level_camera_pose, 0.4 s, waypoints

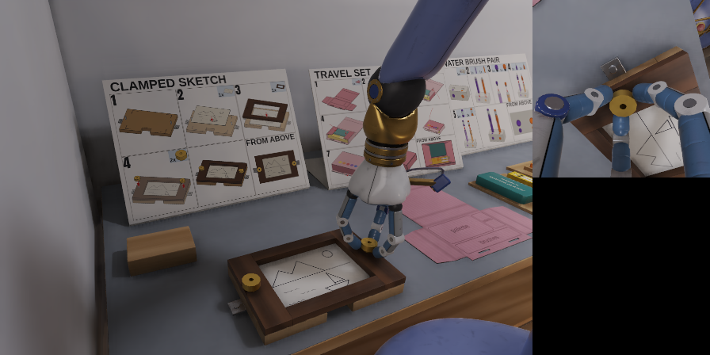R 174 347 476, 0 100 0, -58 0 -82, 24, tips 0 -18 147, 19 11 147, -18 10 147. Base. Camera 396, 0 43 90, 100 -1 0
R544587369500600500442500418024t500500500i500500500m500500500 B500500500

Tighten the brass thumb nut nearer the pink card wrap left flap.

R544587369500600501400500496006t500513493i482490491m517489490
